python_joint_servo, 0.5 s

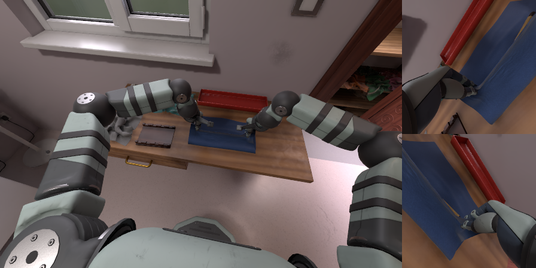R joints 92 32 86 96 72 20 -35, 535 -122 852, -19 -2 -98, 98 11 -19, 0, tips 13 37 105, 18 44 106, 2 39 105, -11 38 102. L joints 90 28 89 94 76 23 -32, 533 102 852, -18 2 -98, -98 9 18, 0, tips 13 -37 105, 19 -44 106, 4 -42 107, -10 -38 102. Torso joints 685. Base. Head 10 55. Camera 126 12 1407, 56 10 -82, 17 -98 0
right.servo_j([1.611, 0.554, 1.498, 1.667, 1.257, 0.355, -0.607])
right.gripper.move(0.000)
right.move_thumb(0.013, 0.037, 0.105)
right.move_index(0.018, 0.044, 0.106)
right.move_middle(0.002, 0.039, 0.105)
right.move_ring(-0.011, 0.038, 0.102)
left.servo_j([1.579, 0.489, 1.551, 1.646, 1.318, 0.403, -0.554])
left.gripper.move(0.000)
left.move_thumb(0.013, -0.037, 0.105)
left.move_index(0.019, -0.044, 0.106)
left.move_middle(0.004, -0.042, 0.107)
left.move_ring(-0.010, -0.038, 0.102)
torso.move(0.685)
base.move(0.000, 0.000, 0.000)
head.move(0.175, 0.961)

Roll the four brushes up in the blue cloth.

right.servo_j([1.646, 0.436, 1.413, 1.409, 1.256, 0.159, -0.679])
right.move_thumb(0.016, 0.066, 0.090)
right.move_index(0.016, 0.024, 0.097)
right.move_middle(0.004, 0.033, 0.101)
left.servo_j([1.619, 0.382, 1.459, 1.385, 1.292, 0.203, -0.653])
left.move_thumb(0.016, -0.067, 0.089)
left.move_index(0.015, -0.023, 0.096)
left.move_middle(0.004, -0.029, 0.100)
